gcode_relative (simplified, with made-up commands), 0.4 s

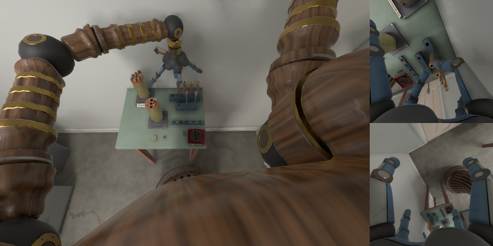R 108 -751 427, 0 0 -100, 0 100 0, 195, tips 0 -110 179, 109 0 179, 0 109 179, -109 0 179. L 642 -198 209, 0 0 -100, 100 -8 0, 27, tips 0 23 179, 146 0 158, 0 -23 179, -143 0 160. Base. Camera 94 -28 827, 39 -16 -91, -37 -93 0

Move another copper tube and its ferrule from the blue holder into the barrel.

T1 G91 G1 X-0.1 Y0.0 Z0.0
T2 G91 G1 X-0.1 Y-1.6 Z-8.0 A0.0 B0.0 C0.0 S26.3
